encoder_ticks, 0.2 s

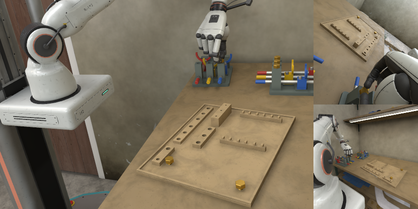R joints -49 60 50 -66 127 102, 543 410 99, 1 -1 -100, -12 -99 1, 4, tips 25 47 155, 25 83 158, 9 62 91, -14 59 81, -31 59 73. Torso joints 546. Base. Camera 798 -848 541, -36 83 -42, 93 34 -13
1492,2727,2617,1295,3498,3212,4,25,47,155,25,83,158,9,62,91,-14,59,81,-31,59,73,546,0,0,2048

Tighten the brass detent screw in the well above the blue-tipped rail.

1502,2757,2564,1285,3555,3202,0,27,71,143,31,59,143,9,64,90,-15,60,80,-30,59,72,546,0,0,2048
